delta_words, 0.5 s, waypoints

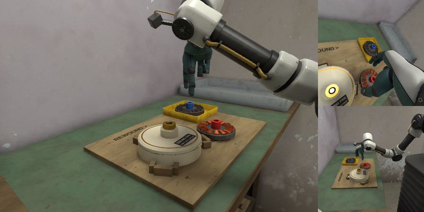R 84 117 569, 0 100 0, 8 0 100, 70, tips 15 4 124, 24 89 125, 7 90 125, -10 40 66, -21 40 59. Base. Camera 295, -1 29 96, 100 3 0

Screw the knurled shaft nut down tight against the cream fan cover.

done
